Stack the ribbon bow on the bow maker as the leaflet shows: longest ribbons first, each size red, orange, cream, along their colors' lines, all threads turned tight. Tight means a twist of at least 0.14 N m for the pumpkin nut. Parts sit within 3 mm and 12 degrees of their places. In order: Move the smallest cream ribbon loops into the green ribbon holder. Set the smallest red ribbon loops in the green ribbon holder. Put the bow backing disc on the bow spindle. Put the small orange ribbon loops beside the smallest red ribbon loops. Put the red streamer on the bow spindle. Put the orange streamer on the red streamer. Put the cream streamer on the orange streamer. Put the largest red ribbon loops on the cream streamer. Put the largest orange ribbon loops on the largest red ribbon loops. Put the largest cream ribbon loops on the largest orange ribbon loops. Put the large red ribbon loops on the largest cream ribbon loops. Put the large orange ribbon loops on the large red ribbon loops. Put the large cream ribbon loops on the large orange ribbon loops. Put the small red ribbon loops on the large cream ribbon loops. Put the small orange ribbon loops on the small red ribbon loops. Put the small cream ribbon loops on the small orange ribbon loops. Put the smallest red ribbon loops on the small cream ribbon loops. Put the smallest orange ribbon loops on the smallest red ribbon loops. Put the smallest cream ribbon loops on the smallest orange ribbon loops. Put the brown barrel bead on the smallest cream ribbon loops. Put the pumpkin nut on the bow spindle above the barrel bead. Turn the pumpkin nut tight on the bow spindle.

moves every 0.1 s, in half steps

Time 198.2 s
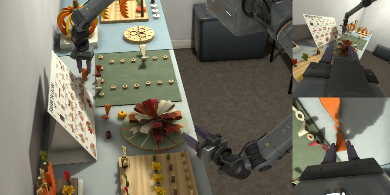C537 R420806712500600500401500517034e478688715 L533757545437501578578501563049e623685498

R504450496
R519424482500504500500
R538412465500510500500
R557424444499522499500
R575444428500532497500
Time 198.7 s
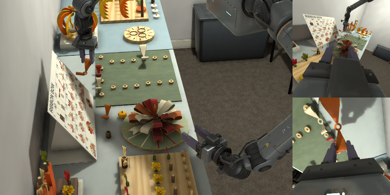C537 R428787704500600500403500525034e481672731 L533757545437501578578501563049e623685498

R586464417500536497500
R588476413499536499500
R591482413500538500500
R591484413500538500500
R589484414499538499500e488504478
